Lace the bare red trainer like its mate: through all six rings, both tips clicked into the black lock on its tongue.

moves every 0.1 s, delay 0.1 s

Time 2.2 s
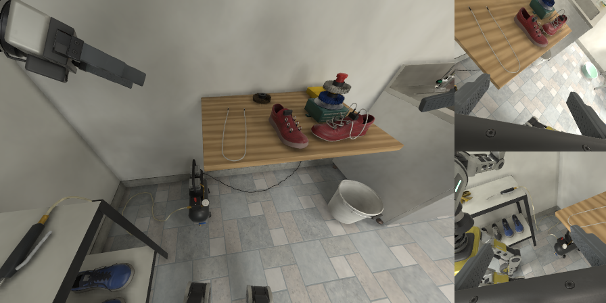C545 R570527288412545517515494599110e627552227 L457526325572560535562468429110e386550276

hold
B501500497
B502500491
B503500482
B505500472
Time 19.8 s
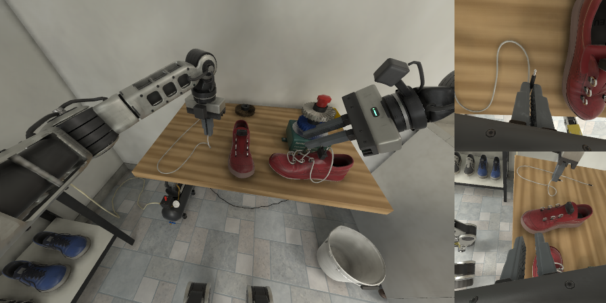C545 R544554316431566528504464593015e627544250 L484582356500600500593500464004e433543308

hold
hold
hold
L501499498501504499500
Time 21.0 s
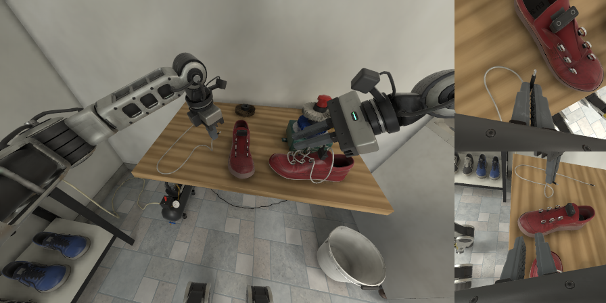C545 R539560320430566528504465594015e624547255 L490580349519597517555504417004e421547304

R473527521 L507508491515528496500
R473526521 L506511491516528497500
R474526521 L506513492516527498500
R476526520500500501500 L508516491514523498500
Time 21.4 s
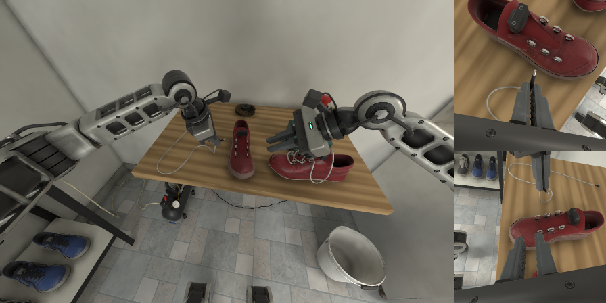C545 R527571329430566528504465594015e616557265 L493583345534590527517522404004e413551299

R478526518 L510519490510518498500
R482524515 L511522493506511499500
R487520511 L512522497503505499500
R492514507 L509516500
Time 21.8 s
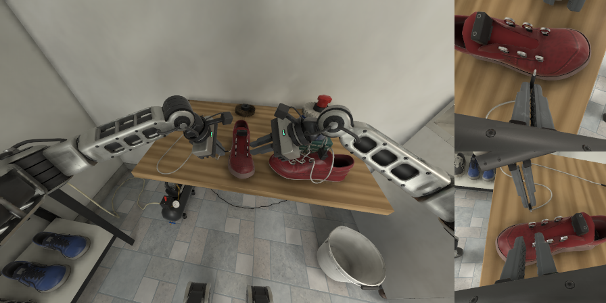C545 R518582336429565527504465594015e608564272 L497592342542586530496535406004e409556295

R496509504 L505509502
L502504502
hold
hold
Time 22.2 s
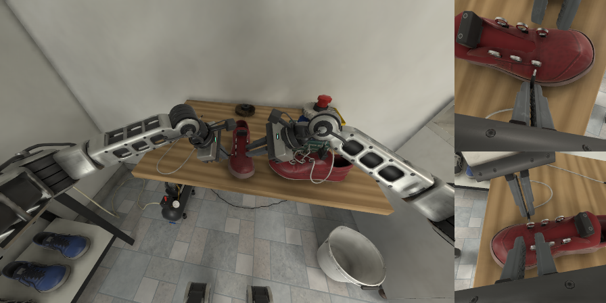C545 R516585338429565527504465594015e605566273 L499595343542585530496535406004e411559295

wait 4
L500499501
hold
hold
hold
L502500500
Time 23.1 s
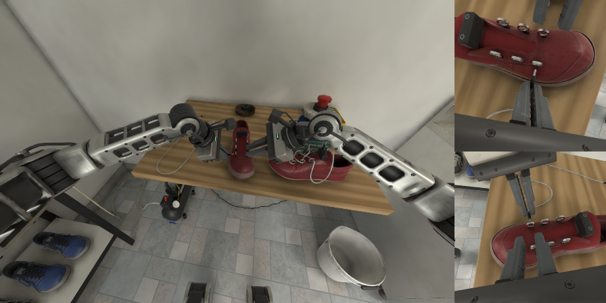C545 R517585338429565528504465594015e605566273 L499595343542585530496535406004e411559295

R499501500 L504499499500501499500
R496502501 L506498499
R492503502 L509497499500501499500
R489505504500501500500 L510496499
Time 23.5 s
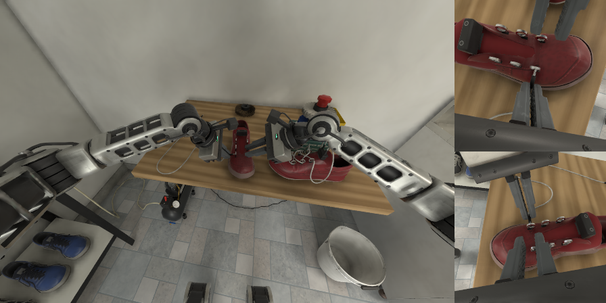C545 R515585338429565528504465594015e605566274 L501595343544585530495535407004e412559296

R486506505 L509497498
R488507505 L506498498
R490508504 L503499499
R494507503501500500500 L501499500
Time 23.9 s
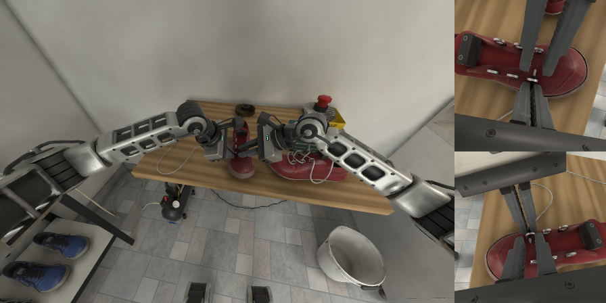C545 R510588340430565528505465594015e601568276 L504593342544585530495535407004e415559297

R496504501
hold
hold
R500500500500500500485
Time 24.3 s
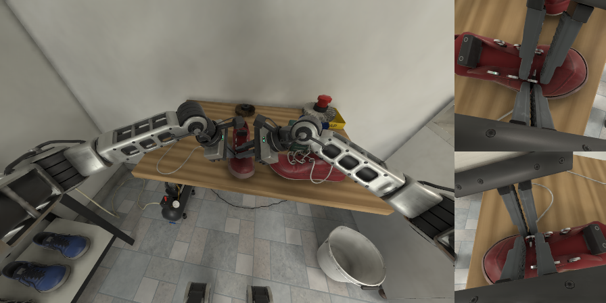C545 R509590340430565529505464593015e599569277 L504593342544585530495535407004e415559297

hold
hold
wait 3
L500500500500500500511
hold
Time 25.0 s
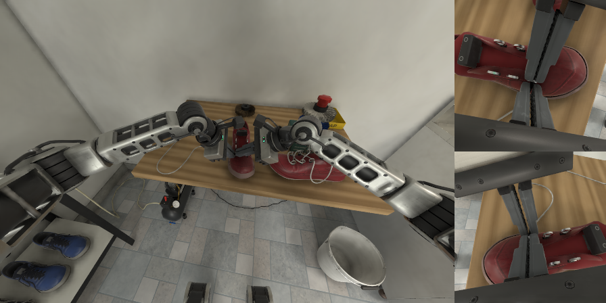C545 R509590340430565528505464593002e599569277 L504593342544585530495535407004e415559297

hold
hold
R501500500 L499499500
R503499500 L499497499
R506498499 L496491499500501498500
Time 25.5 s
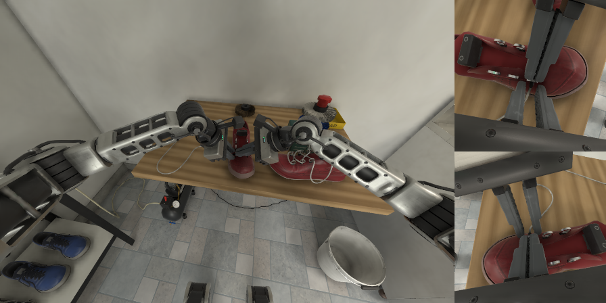C545 R509590340430565529505464593002e599569277 L504593342544585530495535407015e415559297

R509496498 L491484500500501496500
R510495497 L486477504499503492500
R511493497 L481471508499505488500
R513492495499501501500 L478469512499505485500
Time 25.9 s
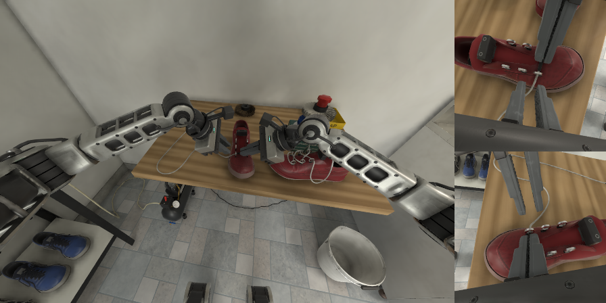C545 R513588340430565529505464593002e602568275 L500585343552581527495535406015e410557296

R513490491498504502500 L478469512499505484500
R514492485497509503500 L482474510499505486500
R514493478495516504500 L488482507500504490500
R516499475494521507500 L494490504500502495500
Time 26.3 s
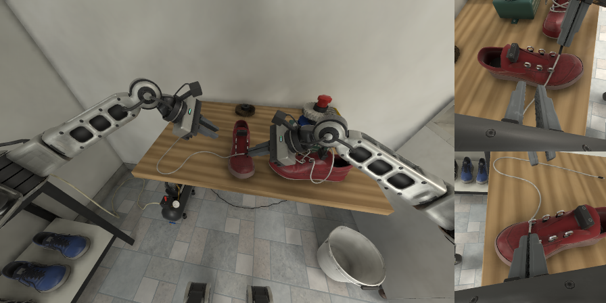C545 R519584335431564533515468593002e608566270 L491573347570568522495535406015e401555290

R518506476493523509500
R521514480493524511500
R523520483493524512500 L500501500500500500500
R523523485494523512500
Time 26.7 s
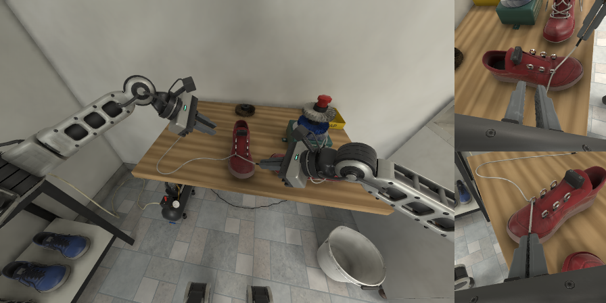C545 R527588325437559550550482584002e617566254 L490571348572566521495535407015e400555289

R522523486494522512500 L500500500
R517521490495519510500
R510520496496514506500
R502517501498508504500
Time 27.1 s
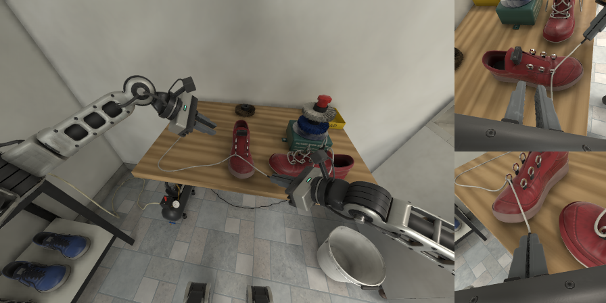C545 R535597320445554564575498567002e620567238 L490571348572566521495535407015e400555289

R497515506
R495512507
R496508505
R498505502
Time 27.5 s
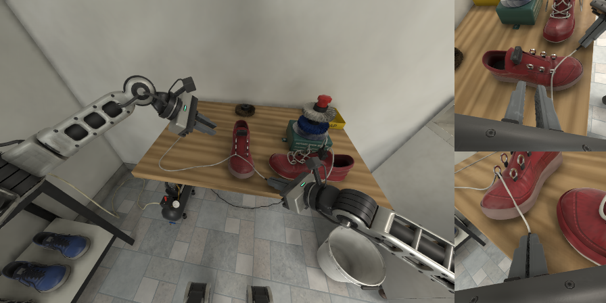C545 R534603322446553566578500563002e616573235 L490571348572566521495535407015e400555289

R499502501
R500500501500500500522
R500500500
hold
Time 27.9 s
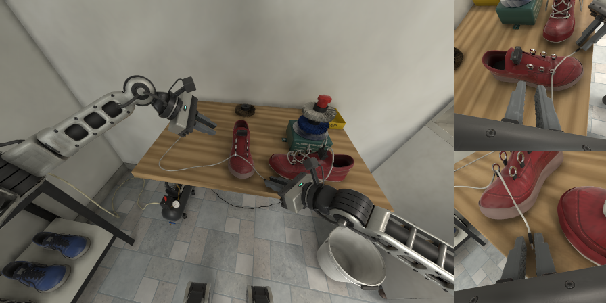C545 R534604322446553566578500563023e615575236 L490571348572566521495535407015e400555289

hold
R500498500
R500494500
R500490500500498497500
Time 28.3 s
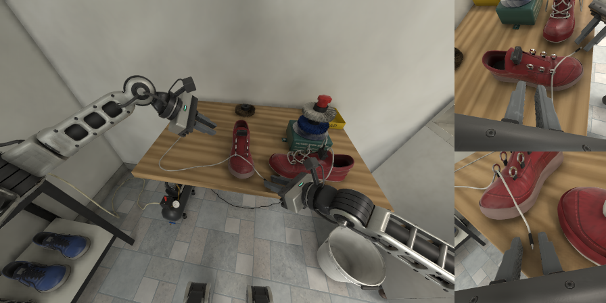C545 R534603322446553566578500563024e615574236 L490571348572566521495535407015e400555289

R500487500502494493500
R499488501505487484500
R498492502508479474500
R498497503510473467500
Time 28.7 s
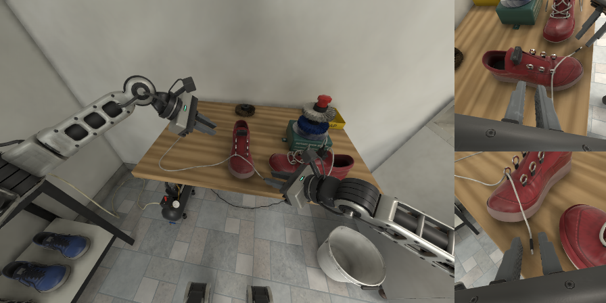C545 R534598323447559561567484573024e617571241 L490571348572566521495535407015e400555289

R498500503511468463500
R498501502511465464500
R498501502510463466500
R498501502508461467500
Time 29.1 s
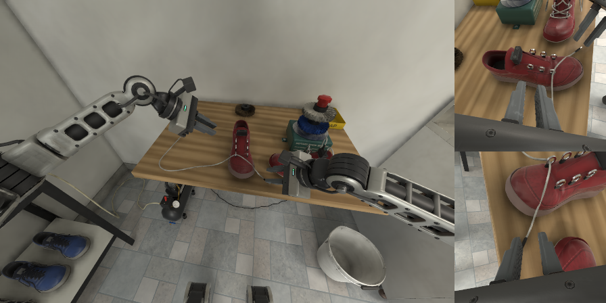C545 R533598324457576549509449586024e617565255 L490571348572566521495535407015e400555289

R498500502507459468500
R498500503505457470500
R498501503504455473500
R498501502502454475500
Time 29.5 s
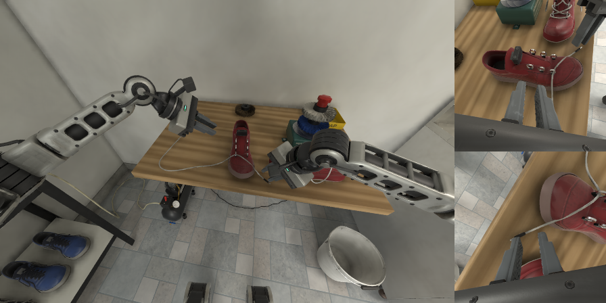C545 R532598325470589534437455563024e612560270 L490571348572566521495535407015e400555289

R498500502500454477500
R497500503498453479500
R498501503497452481500
R498501502495451484500
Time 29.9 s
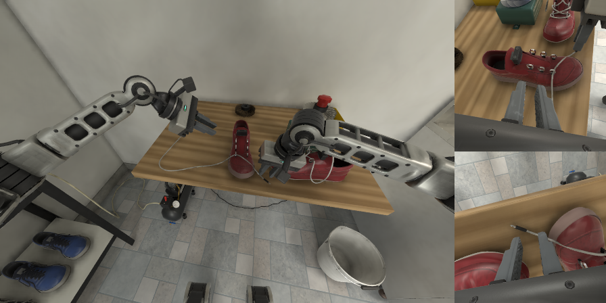C545 R531599326484597516402483504024e604554282 L490571348572566521495535407015e400555289

R498501502494453486500
R498500502494460489500
R499500501496472492500
R500500501498484495500
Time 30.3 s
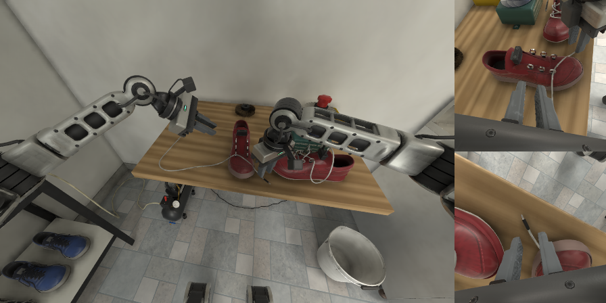C545 R530599327497600501417498445024e596549291 L490571348572566521495535407015e400555289

R500500500499494498500
hold
R500500500500500500500
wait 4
L500501500
hold
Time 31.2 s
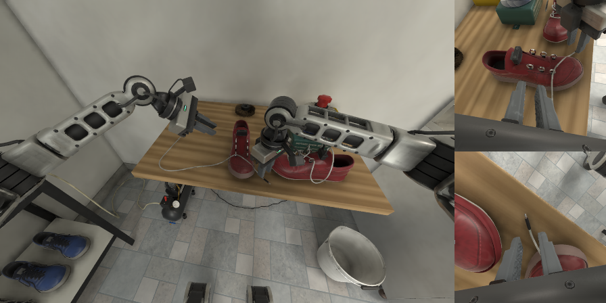C545 R530599327500600500422500437024e594548293 L490571348572566521495535407015e400555289

hold
hold
R500503500
R501507499500499500500
R501511498500498500500
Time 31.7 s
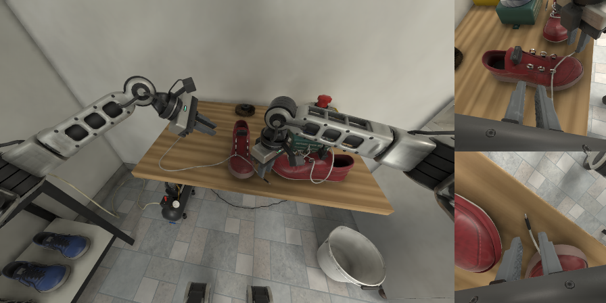C545 R530599327500600500422500437024e594548293 L490572348572566521495535407015e400555289

R501513498500498500500
R501513499500498500500
R500511500
R500508500
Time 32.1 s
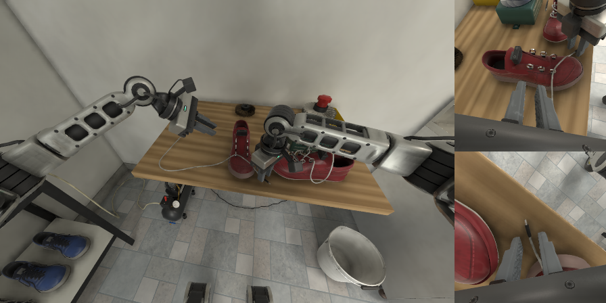C545 R531604326500600500424500435024e594550292 L490572348572566521495535407015e400555289

R500505500
hold
hold
R500502500500500500476
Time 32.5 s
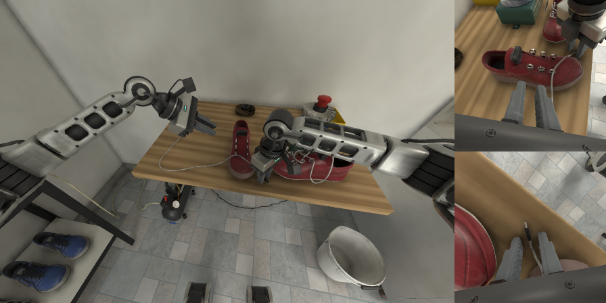C545 R531606326500600500424500435024e594551291 L490572348572566521495535407015e400555289

hold
hold
hold
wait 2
R500495500500505502500
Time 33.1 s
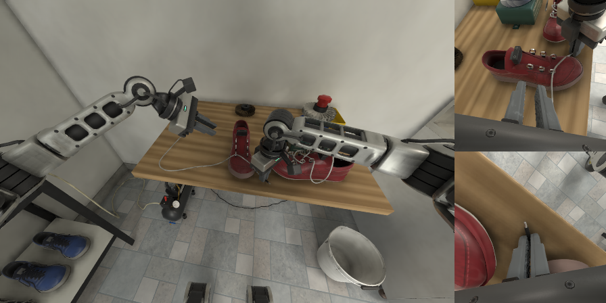C545 R531606326500600500424500435004e594551291 L490572348572566521495535407015e400555289

R500485500501511504500
R501470501502520506500
R503459503502528508500
R508455508502533510500
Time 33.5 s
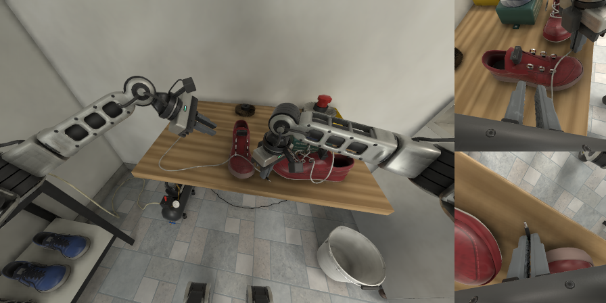C545 R531600326495600502415497448004e597549290 L490572348572566521495535407015e400555289

R512455513501534511500
R515456516499534512500
R518456519498533513500
R519457520497533514500
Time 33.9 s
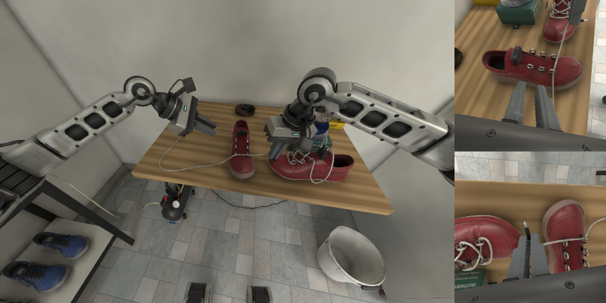C545 R535580331482598509402482495004e604544287 L490572348572566521495535407015e400555289

R518457520496533515500
R518457519495532515500
R518457519494532515500
R518458519493532515500
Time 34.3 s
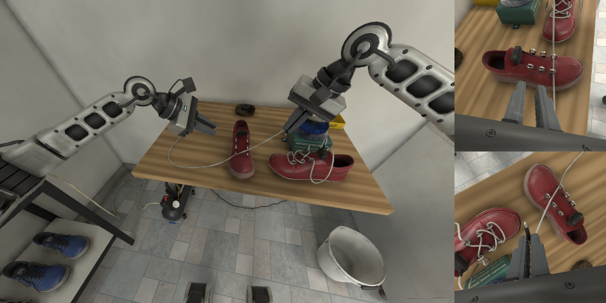C545 R544562340467593516417463542004e608539283 L490572348572566521495535407015e400555289

R518458519492531516500
R518457519490530517500
R518457519489529517500
R517459519489528517500
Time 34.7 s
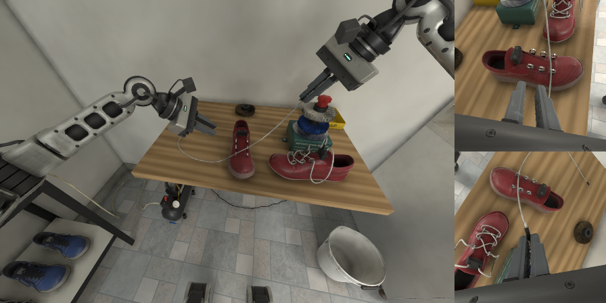C545 R552543348454586523456455578004e609533283 L490572348572566521495535407015e400555289

R516462518490526516500
R513471513493520513500
R508481508496513508500
R504491504498506504500
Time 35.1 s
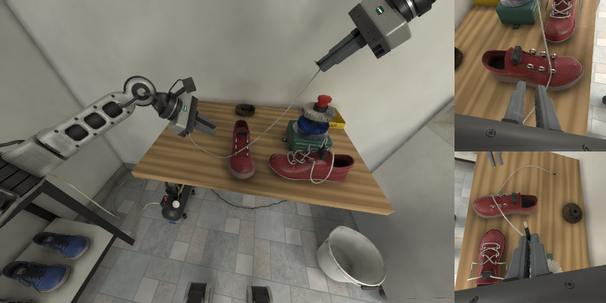C545 R558527355445578530498463593004e608527284 L490572348572566521495535407015e400555289

hold
hold
hold
hold
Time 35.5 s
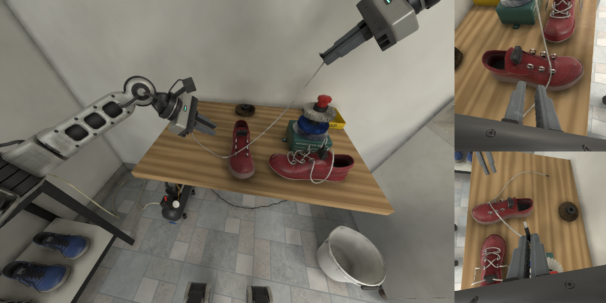C545 R559525356444576531504465593004e608527284 L490572348572566521495535407015e400555289

hold
hold
hold
hold
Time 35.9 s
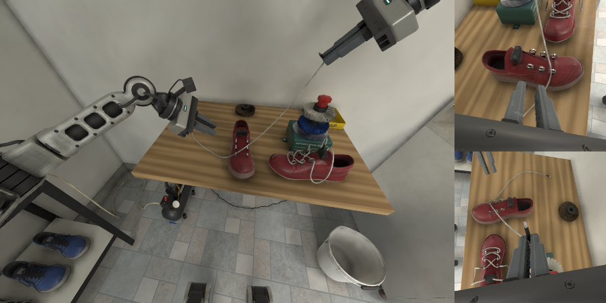C545 R559525356444577531504465593004e608527284 L490572348572566521495535407015e400555289

hold
hold
hold
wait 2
R496507499500501499500
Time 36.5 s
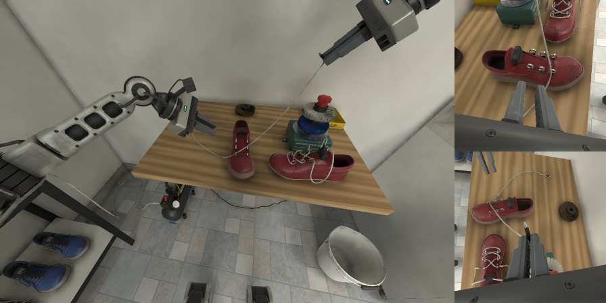C545 R559525356444577531504465593004e608527284 L490572348572566521495535407015e400555289

R491516496500501498500
R483530493500502496500
R476542490500502495500
R471549488499502495500
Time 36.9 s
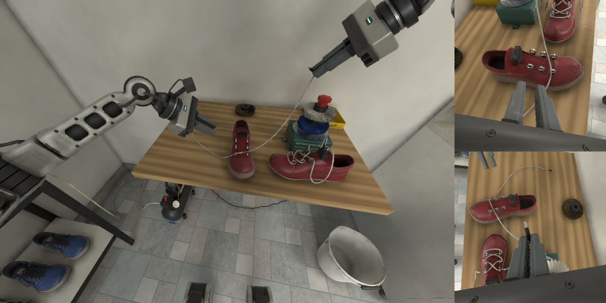C545 R554534354448579533505464593004e609530283 L490572348572566521495535407015e400555289

R470551488499502494500
R470551488499502494500 L501501499
R471552488500502494500 L504501499
R473553490500502495500 L512504496500500499500
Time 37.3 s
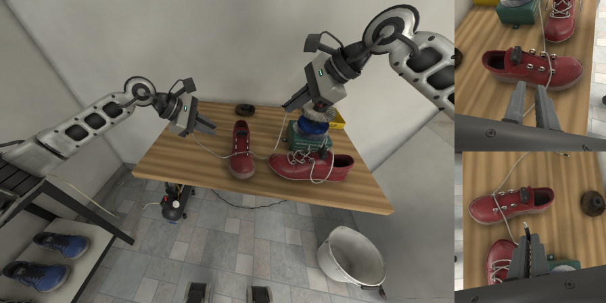C545 R541556349456583534505465594004e610538282 L490572348572566521495535406015e400555289

R476555493500502495500 L521507493
R480555496 L530512491500501498500
R484553499500501498500 L533515491500501498500
R487545503 L528517495
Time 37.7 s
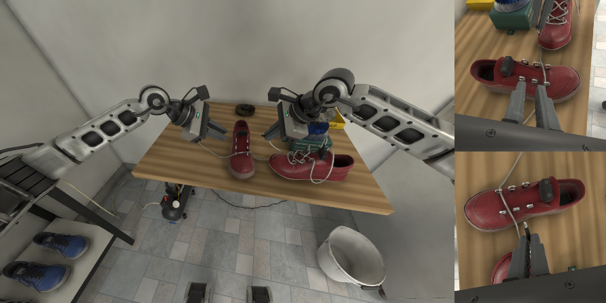C545 R531580346462586535505464593004e607548282 L501576345574565521495535407015e404558291

R488534505 L520517499500500499500
R491521504 L511515502
R495511503 L505510503
R498504502 L502504502
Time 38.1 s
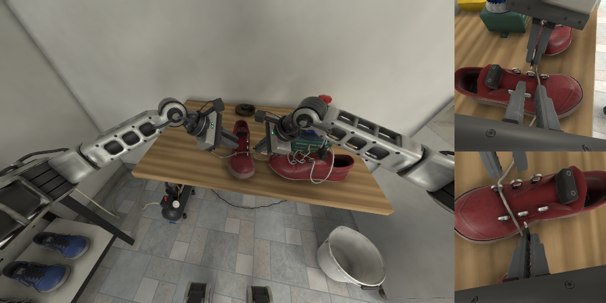C545 R527593348463586535505464593004e603554283 L508582345574564521496535406015e409562292

hold
hold
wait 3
R500499501
hold
